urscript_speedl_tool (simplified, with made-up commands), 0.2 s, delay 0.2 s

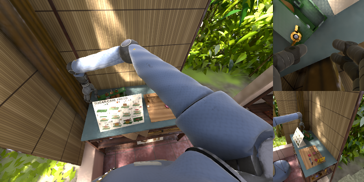R -423 701 572, 2 100 -1, -35 0 -93, 49, tips 0 -34 176, 15 37 178, -15 37 178. Base. Head -13 46. Camera 870, 0 72 69, 100 0 0

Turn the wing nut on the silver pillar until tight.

speedl(in_tool([0.061, -0.053, 0.003, -0.03, -0.03, 0.10]), a=5)
rq_move(166)
set_thumb([0.000, -0.008, 0.002])
set_index([0.000, 0.000, 0.000])
set_middle([0.000, 0.000, 0.000])
set_base([0.000, 0.000, 0.00])
set_head([0.00, 0.00])
